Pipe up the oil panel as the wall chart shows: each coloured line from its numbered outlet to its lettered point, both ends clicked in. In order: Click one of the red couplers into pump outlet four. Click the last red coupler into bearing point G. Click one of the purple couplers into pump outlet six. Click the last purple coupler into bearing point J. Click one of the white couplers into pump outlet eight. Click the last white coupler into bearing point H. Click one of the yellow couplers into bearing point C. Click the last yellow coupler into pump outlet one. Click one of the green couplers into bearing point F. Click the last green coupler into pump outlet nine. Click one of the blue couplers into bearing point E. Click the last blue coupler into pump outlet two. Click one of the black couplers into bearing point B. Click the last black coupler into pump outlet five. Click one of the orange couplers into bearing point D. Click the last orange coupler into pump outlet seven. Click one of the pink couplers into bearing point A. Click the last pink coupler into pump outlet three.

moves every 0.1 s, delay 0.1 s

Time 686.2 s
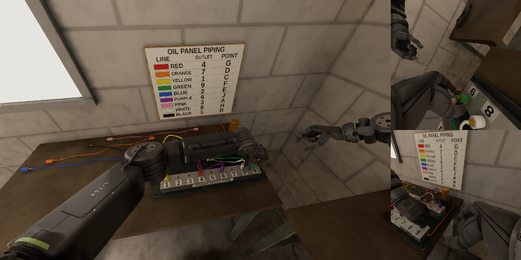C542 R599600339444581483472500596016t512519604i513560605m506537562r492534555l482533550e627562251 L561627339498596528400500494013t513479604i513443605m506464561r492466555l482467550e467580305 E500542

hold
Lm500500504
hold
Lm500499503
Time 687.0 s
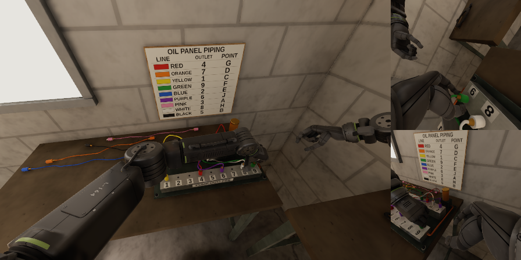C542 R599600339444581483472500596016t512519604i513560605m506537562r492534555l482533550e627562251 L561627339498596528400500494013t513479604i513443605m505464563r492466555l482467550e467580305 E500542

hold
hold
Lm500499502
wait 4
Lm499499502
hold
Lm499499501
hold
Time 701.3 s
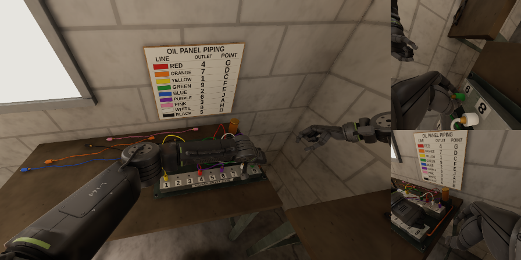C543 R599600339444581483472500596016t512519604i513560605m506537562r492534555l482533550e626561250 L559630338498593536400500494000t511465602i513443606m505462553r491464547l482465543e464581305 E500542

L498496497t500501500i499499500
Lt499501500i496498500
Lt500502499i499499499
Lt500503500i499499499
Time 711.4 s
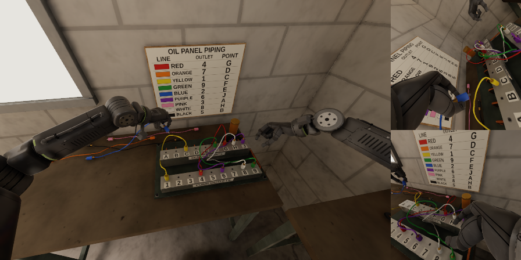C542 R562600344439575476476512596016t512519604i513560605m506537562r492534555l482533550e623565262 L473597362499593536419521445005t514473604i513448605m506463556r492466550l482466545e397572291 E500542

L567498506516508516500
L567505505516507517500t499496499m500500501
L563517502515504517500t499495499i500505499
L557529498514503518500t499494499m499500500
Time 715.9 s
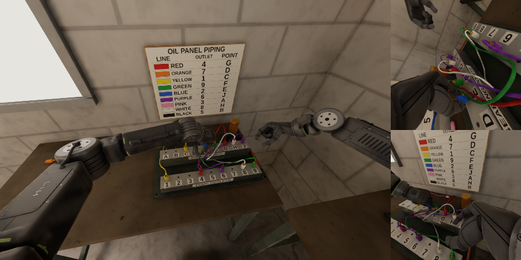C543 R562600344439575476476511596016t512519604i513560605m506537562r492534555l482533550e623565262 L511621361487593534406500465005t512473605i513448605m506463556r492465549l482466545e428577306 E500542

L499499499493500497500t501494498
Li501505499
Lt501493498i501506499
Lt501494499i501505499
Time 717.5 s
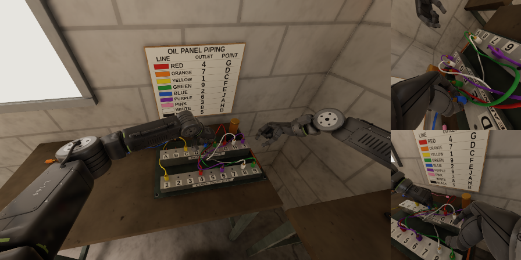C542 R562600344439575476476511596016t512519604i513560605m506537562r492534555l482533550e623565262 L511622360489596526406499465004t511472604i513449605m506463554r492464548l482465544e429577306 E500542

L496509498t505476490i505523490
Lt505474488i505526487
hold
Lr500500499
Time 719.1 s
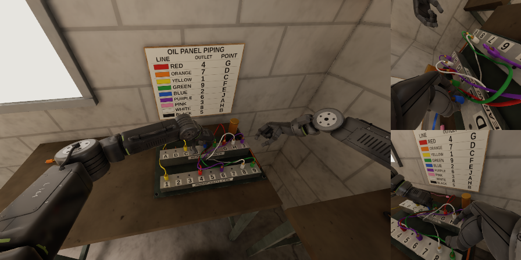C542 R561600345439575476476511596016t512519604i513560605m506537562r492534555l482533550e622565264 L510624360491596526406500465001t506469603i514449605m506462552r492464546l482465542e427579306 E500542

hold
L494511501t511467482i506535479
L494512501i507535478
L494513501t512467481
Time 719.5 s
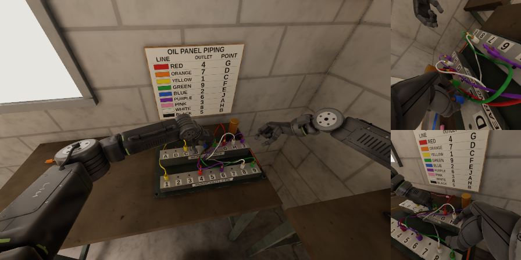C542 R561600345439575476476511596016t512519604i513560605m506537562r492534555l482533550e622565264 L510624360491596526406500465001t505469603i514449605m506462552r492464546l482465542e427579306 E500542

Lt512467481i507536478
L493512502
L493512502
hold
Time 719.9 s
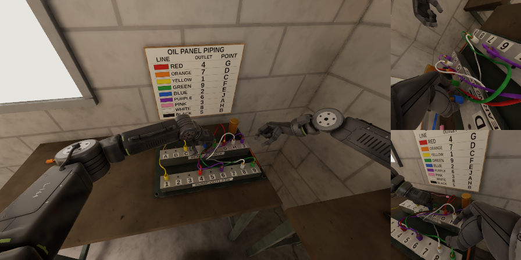C542 R561600345439575476476511596016t512519604i513560605m506537562r492534555l482533550e622565264 L510625360491596526406500465000t504468602i514448605m506462552r492464546l482465542e427580306 E500542

hold
hold
hold
hold
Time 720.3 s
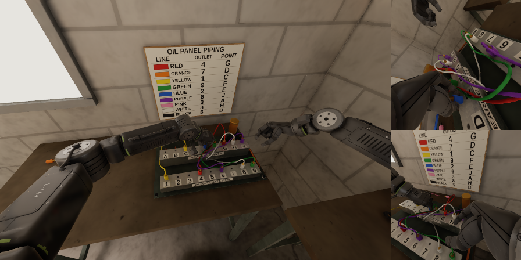C542 R561600345439575476476511596016t512519604i513560605m506537562r492534555l482533550e622565264 L510625360491596526406500466000t504467602i514448605m506462552r492464546l482465542e427580306 E500542

hold
hold
hold
hold
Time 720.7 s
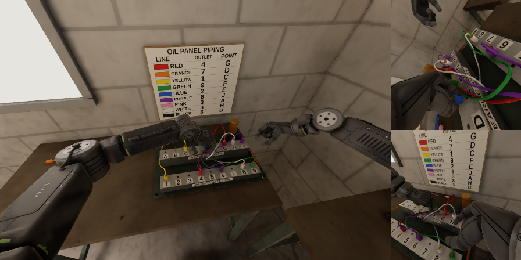C542 R561600345439575476476511596016t512519604i513560605m506537562r492534555l482533550e622565264 L510625360491596526406500466000t504467602i514448605m506462552r492464546l482465542e426580306 E500542

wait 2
L494508501
L495504500
L497499500
L498496500
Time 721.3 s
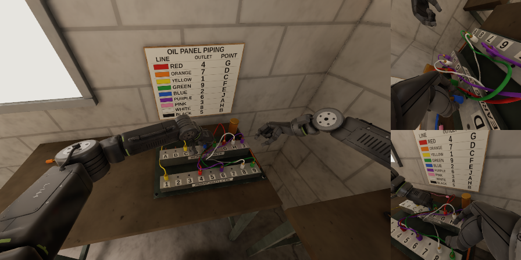C542 R561600345439575476476511596016t512519604i513560605m506537562r492534555l482533550e622565264 L510625360491596526406500465000t504467602i514448605m506462552r492464546l482465542e427580306 E500542

L498495499
L498495499
hold
hold
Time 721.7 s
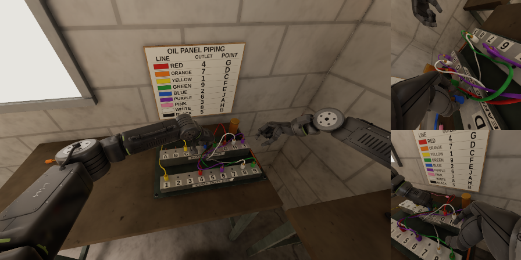C543 R561600344439575476476512596016t512519604i513560605m506537562r492534555l482533550e623565262 L511624359490596525406499465000t505468602i514448605m506462553r492464547l482465543e427579305 E500542

Lt512468482i507536479
Lt510477489i504527486m500501502r500501501l500500501
L498495499t508496499i501509497m500502506r500501503l500501502
Lt507511502i499494500m500500507r500502507l501502505
Lt507513502i498492500m499499507r500501505l501501506
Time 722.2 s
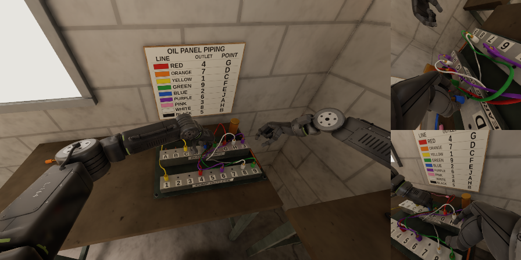C543 R562600344439575476476511596016t512519604i513560605m506537562r492534555l482533550e623565262 L511624359489596525406499465003t510471603i514446605m506464557r492465550l482467545e427579305 E500542

Lt504513501i498492500m499499507r500501504
Lt501506500r500500504
Li499496500m500500504r500500502l500500501
R497500500 L500499499t499499500r500500501
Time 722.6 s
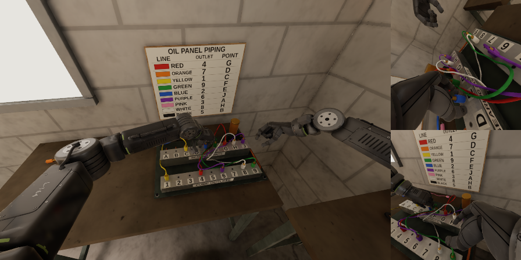C542 R562600344439575476476511596016t512519604i513560605m506537562r492534555l482533550e623565262 L511623359489596526406499465018t514482604i513439605m505463563r492466555l482467549e428578306 E500542

R484500501503500500500 L499490497499499499500
R467500503506501500500 L497478495498498498500m500500501
R448501505508500500500 L489463492494495496500i499499499
R434501507510500499500 L476454489491492493500m500500499
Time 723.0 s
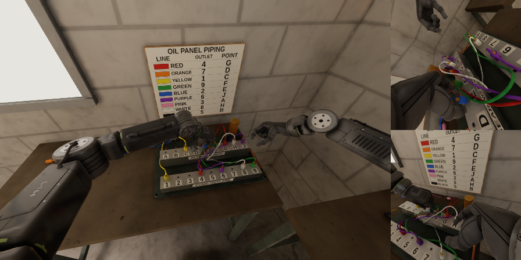C543 R553600345439576480477507597016t512519604i513560605m506537562r492534555l482533550e621566265 L510617358491597523407500463018t513481604i512438605m505463565r492466555l482467550e426576306 E500542

R425501508510499499500 L456454487486488487500i500502500m500500498e456485487
R420501508510498499500 L438462486483485482500e442492476
R419500508509499500500 L424474487481483478500e433500464
R419500507508500500500 L417485488481483477500m500500499e433505455
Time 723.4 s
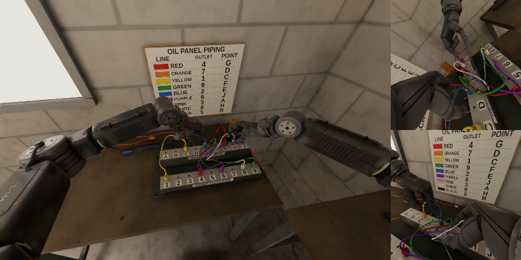C543 R528601349440579487475497597016t512519604i513560605m506537562r492534555l482533550e614570278 L493604353506600506415508448017t513481604i512439605m505463563r492466555l482467550e409573299 E500542

R420499507506503501500 L414490489482483479500
R420498507504505501500 L414492489483483482500
R421497507502507502500 L415491489484482485500
R421496506500508503500e440515539 L415491489485482488500
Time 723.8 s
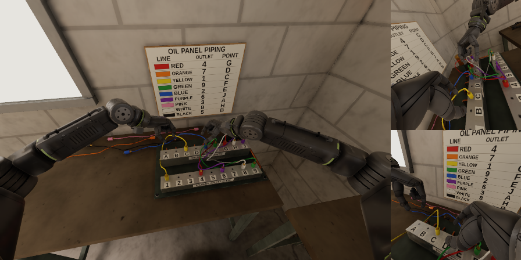C543 R502601352439579493479492597016t512519604i513560605m506537562r492534555l482533550e599575293 L466601350529595490429514431017t513481604i512440605m505463562r492466555l482467550e390574282 E500542

R421497506499510504500e435515535 L415490489485481491500
R422498505498511505500e431514530 L416489489485481493500
R424502505498512505500 L416489488485480494500
R429506504498512505500 L417490488484479494500
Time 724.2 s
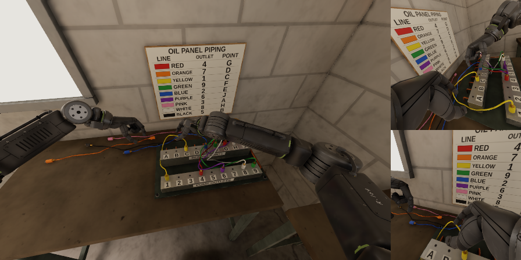C543 R476600354435576499490493599016t512519604i513560605m506537562r492534555l482533550e577579303 L439598346541590482448507415017t513481604i512440605m505463562r492466555l482467550e379569267 E500542

R444514503499510504500 L419493488484478493500
R460519502500508503500 L424498488485478491500
R479517501500506502500 L438507490487479490500
L454514492490481490500
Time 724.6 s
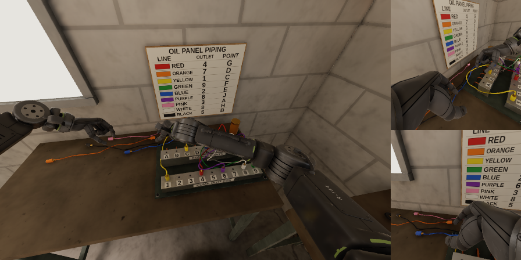C542 R460605355432573504500494600016t512519604i513560605m506537562r492534555l482533550e562585305 L414597343555581479471495405017t513481604i512440605m505463562r492466555l482467550e375565256 E500542

R499504499 L474513495494487493500
L488508497
hold
L500500499
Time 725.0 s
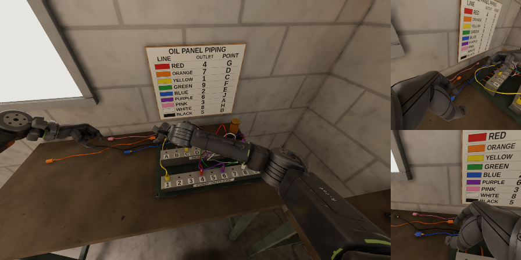C542 R459607356432573505501494600016t512519604i513560605m506537562r492534555l482533550e560586305 L407600342562576481481492402017t513481604i512440605m505463562r492466555l482467550e373564253 E500542

hold
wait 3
R502499499 L503499499
R503499499 L504499499
hold
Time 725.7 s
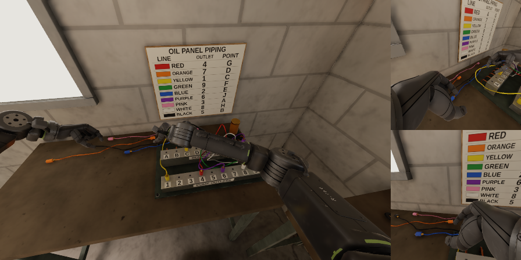C543 R459607356432573505501494600016t512519604i513560605m506537562r492534555l482533550e561587305 L407600342562576482481492402017t513481604i512440605m505463562r492466555l482467550e373564253 E500542

hold
hold
L501499498
B502504507
B507513523
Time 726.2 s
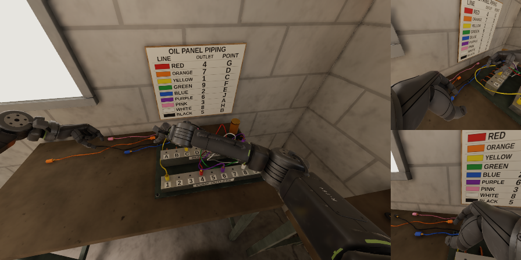C542 R460607356432573505501494600016t512519604i513560605m506537562r492534555l482533550e560587305 L408600342562576482481492402017t513481604i512440605m505463562r492466555l482467550e373564252 E500542

B512523540
B515529550
B515529549
B512522538
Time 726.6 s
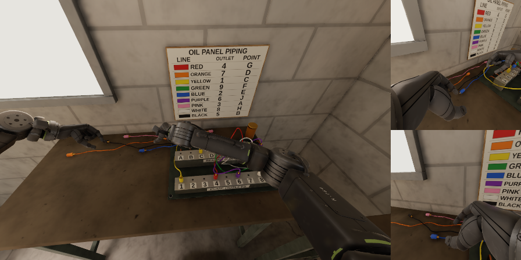C543 R459607356432573505501494600016t512519604i513560605m506537562r492534555l482533550e557586306 L407600342562576481481491402017t513481604i512440605m505463562r492466555l482467550e371564251 E500542

B506511520
hold
hold
L503498499
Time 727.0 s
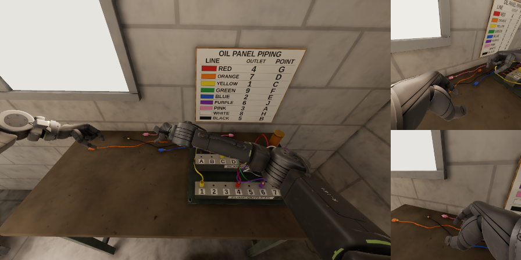C543 R461606355432573505501494600016t512519604i513560605m506537562r492534555l482533550e563587304 L409600342562577482481492402017t513481604i512440605m505463562r492466555l482467550e374564252 E500542

hold
hold
hold
hold
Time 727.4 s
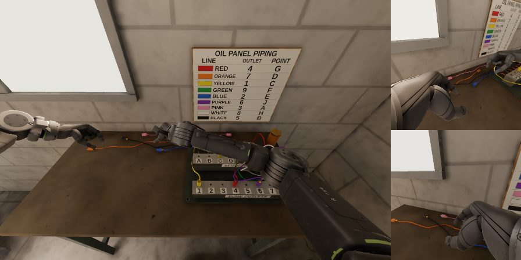C543 R460607356432573505501494600016t512519604i513560605m506537562r492534555l482533550e561586304 L408600342562576481481491402017t513481604i512440605m505463562r492466555l482467550e374564253 E500542

hold
hold
hold
hold
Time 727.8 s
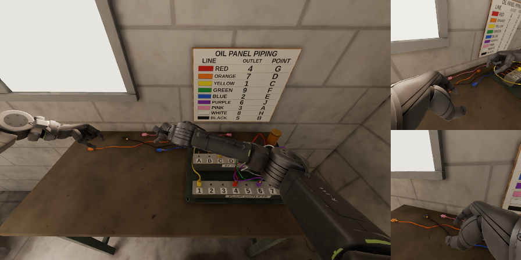C542 R460606356432573505501494600016t512519604i513560605m506537562r492534555l482533550e561587305 L408600342562577482481492402017t513481604i512440605m505463562r492466555l482467550e373564253 E500542

hold
R505510504499502500500
R509523511498504499500
R513537518497505498500
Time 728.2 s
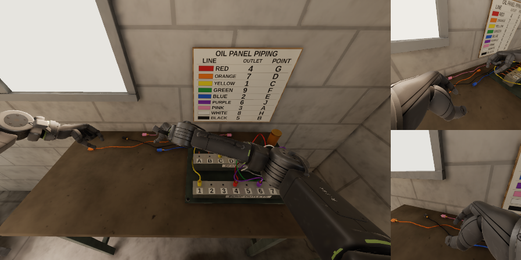C542 R460608356432573505502495600016t512519604i513560605m506537562r492534555l482533550e561588304 L408600342562576482481492402017t513481604i512440605m505463562r492466555l482467550e373564253 E500542

R515544523497505497500
R514543522497504497500e494509496
R511539518498503496500e491506498
R506531513498502497500
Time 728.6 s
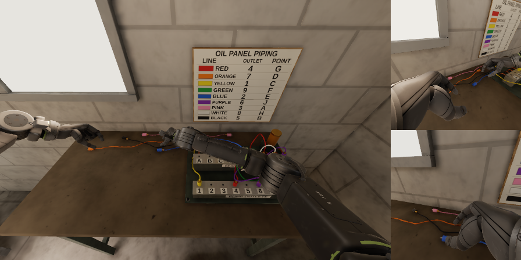C543 R464622364435575506507498600016t512519604i513560605m506537562r492534555l482533550e559591303 L408600342562576482481492402017t513481604i512440605m505463562r492466555l482467550e373564253 E500542

R500524508499502497500
R496517504
R495512501
R497507500500501499500
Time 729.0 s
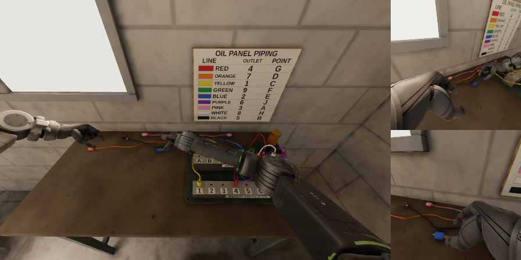C543 R464631367437577506509500600016t512519604i513560605m506537562r492534555l482533550e555593302 L408600342562576482481492402017t513481604i512440605m505463562r492466555l482467550e373564253 E500542

hold
hold
hold
hold
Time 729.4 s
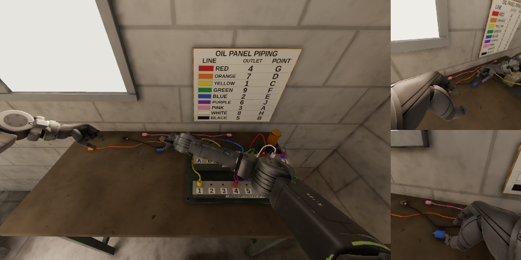C543 R464632367438578506510500600016t512519604i513560605m506537562r492534555l482533550e554593302 L408600342562576482481492402017t513481604i512440605m505463562r492466555l482467550e373564253 E500542

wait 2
R495506501499492500500t500503500i500497500
R489512503499485501500t501505499
R485518504500484501500t500502500i500499500
R484520502500488501500t500501500
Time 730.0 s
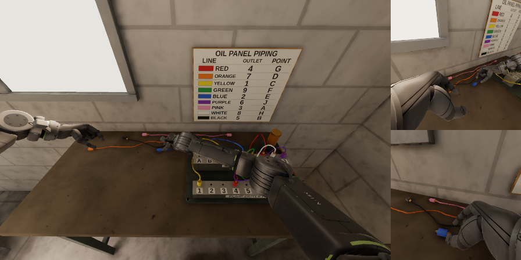C543 R460636368437578498497501600012t513523604i513557605m506537562r492534555l482533550e551592303 L408600342562576482481492402017t513481604i512440605m505463562r492466555l482467550e373564253 E500542

R488520500t501505499i501495499r500500499l500500499
R492517499t501500500i500500501r500500501l500500501
R496511498t500504499i500496499r500500499l500500499
Rt499498501i499501501r500500501l500500501
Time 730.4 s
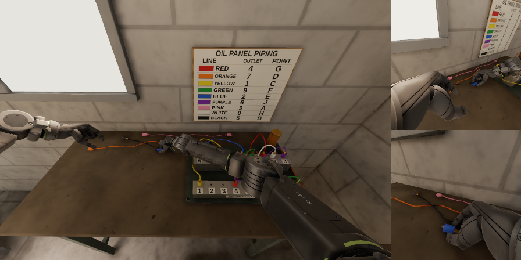C543 R457641368437577494492501600009t513524604i513556605m506537562r492534555l482533550e546592302 L408600342562576482481492402017t513481604i512440605m505463562r492466555l482467550e373564253 E500542

hold
Rt499497501
Rt499497500
Rt499496500
Rt499504500i500495500
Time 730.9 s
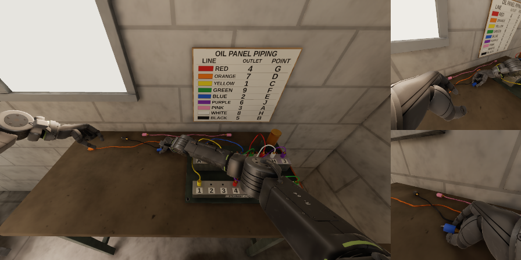C542 R456641368437577495492500600010t513523604i513555605m506537562r492534556l482533550e545593302 L408600342562576482481492402017t513481604i512440605m505463562r492466555l482467550e373564253 E500542

Rt499504500
Ri500494500
Rt500504500i501492499
Rt500502500i501493499
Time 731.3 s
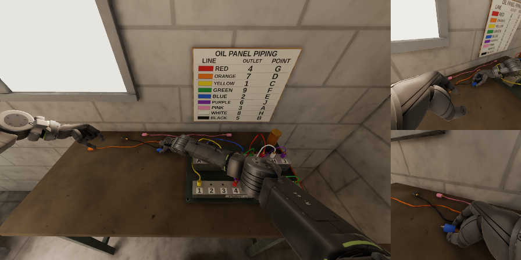C542 R456641369437577495492500600006t513526604i513553606m506537562r492534556l482533550e545593302 L408600342562576482481492402017t513481604i512440605m505463562r492466555l482467550e373564253 E500542

Rt500504499i501493498r500500499l501500499
Rt500508497i501489496m500500498r500500497l501500498
Rt501512496i502486495m500500497
Rl501500498
Rm500500497r500500498l501500498
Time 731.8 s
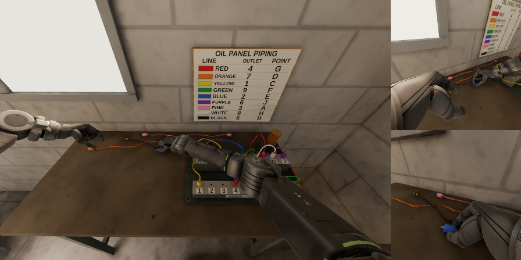C542 R456641368437577495492500600004t513527604i514551606m506537560r492534553l482533549e545593302 L408600342562576482481492402017t513481604i512440605m505463562r492466555l482467550e373564253 E500542

Rr500500498
Rm500500497r500500498l500500498
hold
Rm500500498r500500498l500500498
R501500498500498499500t500511497m500500498r500500498
R502488498501493496500e502485508
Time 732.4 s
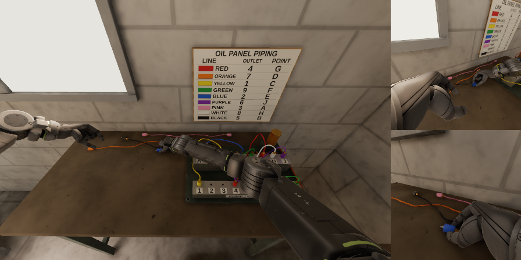C542 R456641368437577495492500600004t514527604i514551606m506537555r492534550l482533545e545592302 L408600342562576482481492402017t513481604i512440605m505463562r492466555l482467550e373564253 E500542

R504474499502487492500t500509497i501488496m500500498r500501498l500501499
R506461500504483490500t500508498i500490497m500501498
R507456499505480490500i501490497l500501499
R507454498506478491500t501509498r500501499
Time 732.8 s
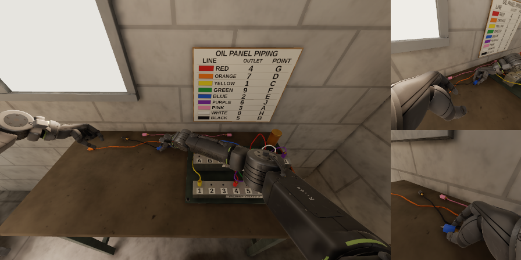C543 R458634368445583489478499597005t513527604i513550606m506538553r492534548l482534544e548583306 L408600342562576482481492402017t513481604i512440605m505463562r492466555l482467550e373564252 E500542

R507454498506477493500i502491497l500501499 L503499499
R507455498507477495500t501510497 L514498499500500501500
R508456498507477496500t501508497i501492497r499501499 L528497500500501503500
R508456498508477498500t501507498m500499501r499501500 L544496500500501504500
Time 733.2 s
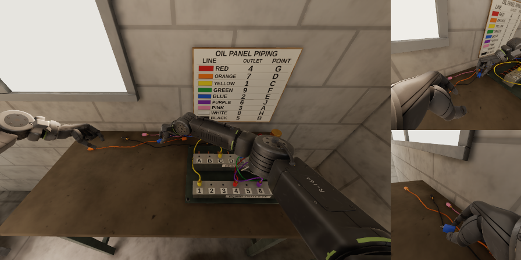C543 R460619368456588482453495588005t513527604i514551606m506538552r492535547l482535543e551575309 L410600342561577481481491402017t513481604i512440605m505463562r492466555l482467550e374564253 E500542

R509456497508477499500t501505499i500495499m500499502r500500501l500500501 L554494500500501505500
R510457495508477499500m500499503r500499502l500499502 L559493500500501504500
R510458492508477499500r500499502 L560491501
R511458489509477499500m500500502r500500502l501499502e505483503 L560490501500501500500
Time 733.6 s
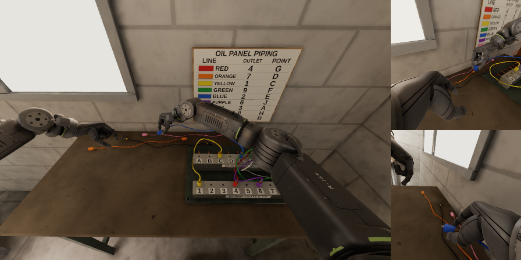C543 R463605367463591480432488572005t513527605i513551606m506537555r492535549l482534544e552571310 L427598342557580480480490402017t513481604i512440605m505463562r492466555l482467550e375566257 E500542

R512459485509477499500i501494498e507483503 L559489501500501497500
R514459481510477499500t500506498i501493498e512483502 L558492500499500495500
R515461476510477498500t500508498i501492498l500501500 L555496500499500494500
R518464472511478498500i501491497m500500499r500500499l500501499 L544507500499500495500
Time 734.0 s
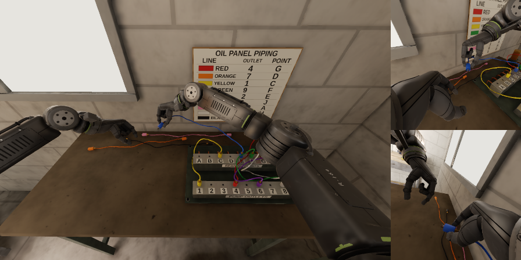C543 R467591362469593481415483550005t513527604i513551606m506537556r492535550l482533546e556565310 L446595343559578479479490403017t513481604i512440605m505463562r492466555l482467550e378569265 E500542

R520468469512479497500t500509497i501490497m500500498r500500498 L530515499499500496500
R523475466514480497500t501510497l500500498 L516515499
R526482465515481497500m500501498r500501498
R530491464516482497500l500501499
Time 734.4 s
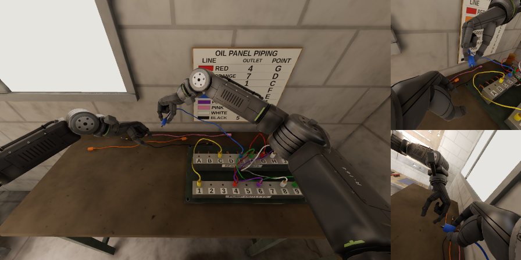C543 R472582354475596487406480529004t513527604i513550606m506537555r492535549l482534544e562563310 L455599343562575478479489403017t513481604i512440605m505463562r492466555l482467550e380572268 E500542

R533498464516483497500
R536506464517484497500
R537513465518484498500e544509484
R538517466519485498500
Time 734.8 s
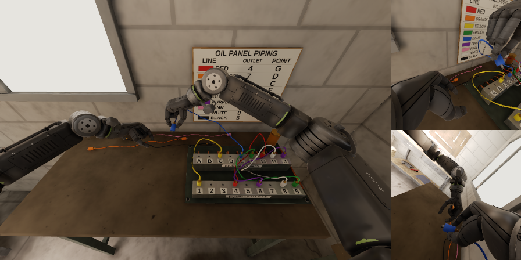C543 R484581342480598504402480503005t513527604i513551606m506538553r492536548l482535543e579565306 L456600343563575479479490403017t513481604i512440605m505463562r492466555l482467550e380572268 E500542

R538521466519486499500
R536523467519487499500
R535526469520488500500
R532528472521489500500
